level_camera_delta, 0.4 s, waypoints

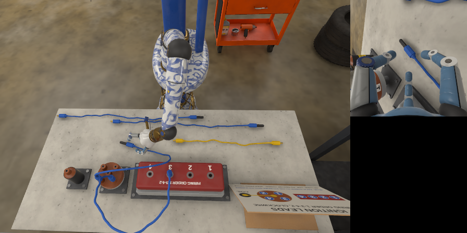R -229 951 436, -69 71 14, 70 70 -13, 62, tips 0 -39 146, 33 19 146, -34 20 147. Base. Camera 1014, -3 85 52, 100 3 0

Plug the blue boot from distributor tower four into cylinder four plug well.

R486515500500505500492t500504500i496498500m504497500 B500500500
